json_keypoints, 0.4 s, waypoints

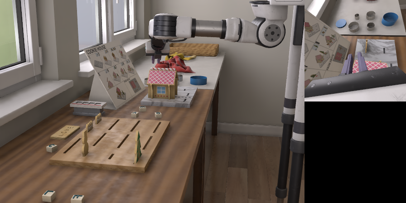R 730 -416 184, 22 -68 -70, -95 -30 0, 16. Base. Camera 337 1532 511, 20 -94 -26, -98 -21 0
{"arm": {"points": [704.5, -334.4, 268.0, 747.4, -410.7, 183.9, 713.4, -421.4, 183.8]}, "base": [0.0, 0.0, 0.000]}

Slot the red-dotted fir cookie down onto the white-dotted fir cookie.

{"arm": {"points": [702.4, -228.1, 274.7, 774.7, -276.8, 190.4, 749.1, -301.6, 190.3]}}
